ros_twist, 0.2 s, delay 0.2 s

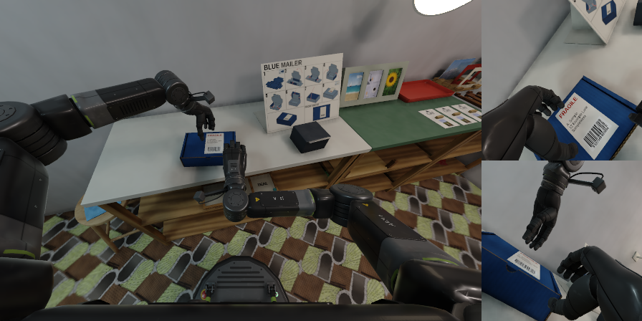R 491 40 901, 77 4 -64, 64 3 77, 42, tips 15 18 125, 21 76 126, 4 74 125, -12 73 121, -28 79 110. L 587 134 930, -20 -5 -98, -94 31 17, 67, tips 15 -8 125, 21 -87 125, 4 -93 126, -13 -88 122, -28 -88 109. Base. Head 0 48. Camera 100 1 1358, 63 0 -78, 0 -100 0

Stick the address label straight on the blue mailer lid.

right_twist: {linear: {x: -0.150, y: -0.133, z: 0.089}, angular: {x: 0.00, y: 0.00, z: 0.00}}
right_gripper: {position: 0.069}
right_thumb: {thumb_x: 0.000, thumb_y: 0.000, thumb_z: 0.000}
right_index: {index_x: 0.000, index_y: 0.000, index_z: 0.000}
right_middle: {middle_x: 0.000, middle_y: 0.000, middle_z: 0.000}
right_ring: {ring_x: -0.001, ring_y: 0.012, ring_z: -0.003}
right_little: {little_x: 0.000, little_y: 0.000, little_z: 0.000}
left_twist: {linear: {x: -0.164, y: 0.124, z: 0.088}, angular: {x: 0.00, y: 0.00, z: 0.00}}
left_gripper: {position: 0.070}
left_thumb: {thumb_x: 0.000, thumb_y: 0.000, thumb_z: 0.000}
left_index: {index_x: 0.000, index_y: 0.000, index_z: 0.000}
left_middle: {middle_x: 0.000, middle_y: 0.000, middle_z: 0.000}
left_ring: {ring_x: 0.000, ring_y: 0.000, ring_z: 0.000}
left_little: {little_x: 0.000, little_y: 0.000, little_z: 0.000}
cmd_vel: {linear: {x: 0.000, y: 0.000}, angular: {z: 0.00}}
head: {pan: 0.00, tilt: 0.00}
